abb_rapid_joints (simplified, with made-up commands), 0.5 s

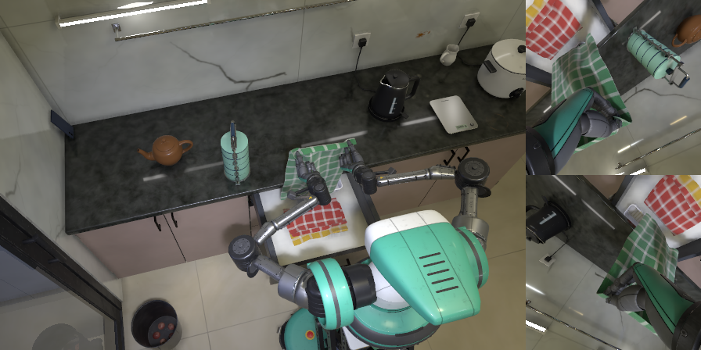R joints 97 38 -106 117 21 -74 -83, 568 -89 1195, 98 0 21, 21 -1 -98, 0, tips 15 41 125, 25 47 125, 6 50 126, -10 43 56, -22 42 51. L joints 65 43 -73 119 11 -77 -105, 568 115 1197, 98 0 22, -22 0 98, 0, tips 18 -41 125, 21 -53 126, 6 -46 125, -10 -43 56, -22 -42 51. Torso joints 389. Base. Camera -264 460 2518, 50 -12 -85, -25 -97 -1
T_ROB_R: MoveAbsJ [96.9,38.2,-105.9,116.9,21.5,-74.2,-83.2], v10, fine, tool0;
T_ROB_R: g_MoveTo 0.0;
T_ROB_R: Set_thumb [14.7,40.6,125.4];
T_ROB_R: Set_index [25.4,47.0,124.6];
T_ROB_R: Set_middle [6.1,50.5,125.6];
T_ROB_R: Set_ring [-9.9,43.2,56.1];
T_ROB_R: Set_little [-21.9,41.9,51.2];
T_ROB_L: MoveAbsJ [65.1,43.2,-73.0,119.1,10.7,-77.3,-105.0], v10, fine, tool0;
T_ROB_L: g_MoveTo 0.0;
T_ROB_L: Set_thumb [18.4,-41.0,124.8];
T_ROB_L: Set_index [20.7,-52.9,126.0];
T_ROB_L: Set_middle [6.4,-46.2,125.3];
T_ROB_L: Set_ring [-9.7,-43.1,55.8];
T_ROB_L: Set_little [-21.8,-41.5,50.9];
Set_torso [389.4];
Set_base [0.0,0.0,0.0];

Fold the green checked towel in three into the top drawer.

T_ROB_R: MoveAbsJ [92.7,36.9,-110.0,114.8,14.7,-72.8,-78.4], v100, fine, tool0;
T_ROB_R: Set_thumb [18.1,72.2,109.8];
T_ROB_R: Set_index [18.9,34.8,119.2];
T_ROB_R: Set_middle [4.9,37.2,116.8];
T_ROB_R: Set_ring [-10.3,42.7,55.6];
T_ROB_R: Set_little [-21.3,41.0,51.4];
T_ROB_L: MoveAbsJ [60.3,43.0,-76.4,116.6,3.5,-73.7,-101.0], v150, fine, tool0;
T_ROB_L: Set_thumb [18.7,-70.6,110.4];
T_ROB_L: Set_index [19.3,-36.5,119.6];
T_ROB_L: Set_middle [4.2,-32.8,116.7];
T_ROB_L: Set_ring [-9.8,-43.4,55.6];
T_ROB_L: Set_little [-21.5,-41.5,50.9];
Set_base [0.0,-0.2,0.0];
